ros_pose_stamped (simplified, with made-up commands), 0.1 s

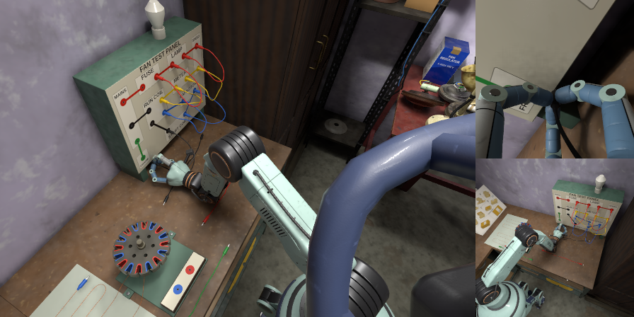R 668 -180 69, 100 0 -1, -1 0 -100, 7, tips 0 -11 128, 11 4 131, -11 4 131. Base. Camera 140 236 852, 26 -58 -77, -88 -46 5
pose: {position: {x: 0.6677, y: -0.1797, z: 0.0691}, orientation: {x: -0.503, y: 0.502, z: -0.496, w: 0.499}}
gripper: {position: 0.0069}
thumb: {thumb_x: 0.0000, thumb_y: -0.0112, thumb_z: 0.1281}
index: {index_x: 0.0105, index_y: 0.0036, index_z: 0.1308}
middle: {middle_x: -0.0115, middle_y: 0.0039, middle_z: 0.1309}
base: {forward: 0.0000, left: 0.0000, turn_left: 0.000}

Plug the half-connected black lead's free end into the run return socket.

pose: {position: {x: 0.6488, y: -0.1802, z: 0.0743}, orientation: {x: -0.506, y: 0.514, z: -0.490, w: 0.489}}
gripper: {position: 0.0000}
thumb: {thumb_x: 0.0000, thumb_y: -0.0100, thumb_z: 0.1273}
index: {index_x: 0.0004, index_y: -0.0002, index_z: 0.1232}
middle: {middle_x: -0.0014, middle_y: 0.0000, middle_z: 0.1239}
base: {forward: 0.0001, left: 0.0000, turn_left: 0.000}
